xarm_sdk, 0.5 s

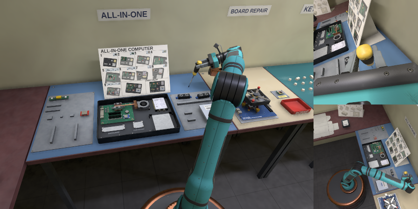R 791 -143 168, 11 92 -38, 99 -12 -1, 33. Camera -293 213 786, 75 -8 -65, -7 -100 3
arm.set_servo_cartesian([790.8, -142.9, 168.5, -179.1, -67.8, 82.1])
arm.set_gripper_position(256)

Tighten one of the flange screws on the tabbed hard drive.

arm.set_servo_cartesian([791.7, -141.9, 162.8, -180.2, -41.9, 82.8])
arm.set_gripper_position(233)
